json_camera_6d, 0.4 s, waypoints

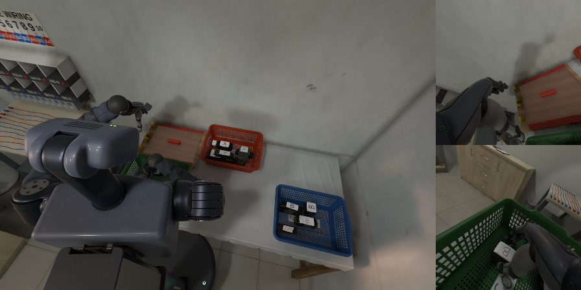R -396 235 1066, -1 78 62, -100 -1 -2, 41, tips 16 14 125, 23 81 126, 7 60 127, -10 40 59, -21 40 53. L -365 -120 993, -2 60 80, 1 80 -60, 96, tips 15 12 123, 21 -106 124, 4 -106 125, -13 -107 122, -28 -104 102. Base. Camera 1780, 2 -60 -80
{"right": {"position": [-0.396, 0.235, 1.066], "rotation": [0.010, 0.624, -0.782, -1.000, -0.005, -0.017], "gripper": 0.041, "thumb": [0.016, 0.014, 0.125], "index": [0.023, 0.081, 0.126], "middle": [0.007, 0.060, 0.127], "ring": [-0.010, 0.040, 0.059], "little": [-0.021, 0.040, 0.053]}, "left": {"position": [-0.365, -0.120, 0.993], "rotation": [1.000, 0.002, 0.021, 0.011, 0.803, -0.596], "gripper": 0.096, "thumb": [0.015, 0.012, 0.123], "index": [0.021, -0.106, 0.124], "middle": [0.004, -0.106, 0.125], "ring": [-0.013, -0.107, 0.122], "little": [-0.028, -0.104, 0.102]}, "base": [0.000, 0.000, 0.000]}

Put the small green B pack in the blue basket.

{"right": {"position": [-0.395, 0.212, 1.035], "rotation": [0.009, 0.623, -0.782, -1.000, -0.005, -0.016], "gripper": 0.026, "thumb": [0.015, 0.031, 0.122], "index": [0.023, 0.080, 0.126], "middle": [0.005, 0.044, 0.119], "ring": [-0.011, 0.042, 0.056], "little": [-0.021, 0.041, 0.051]}, "left": {"position": [-0.365, -0.120, 0.993], "rotation": [1.000, 0.002, 0.021, 0.011, 0.803, -0.596], "gripper": 0.096, "thumb": [0.015, 0.012, 0.123], "index": [0.021, -0.106, 0.124], "middle": [0.004, -0.106, 0.125], "ring": [-0.013, -0.107, 0.122], "little": [-0.028, -0.104, 0.102]}, "base": [0.000, 0.000, 0.000]}
